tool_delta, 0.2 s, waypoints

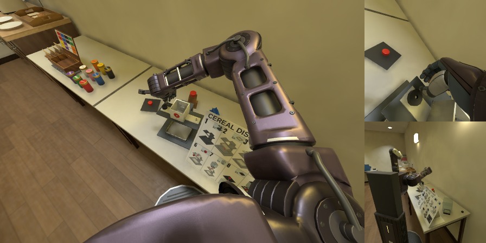R -78 460 438, 0 100 -1, 21 1 98, 14, tips 8 26 104, 20 53 105, 5 52 106, -8 33 55, -18 33 50. Base. Camera 636, 0 83 56, 100 0 0

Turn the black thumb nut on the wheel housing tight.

R502500500500500490509t510491502i500500500m500500500r500500500l500501500 B500500500
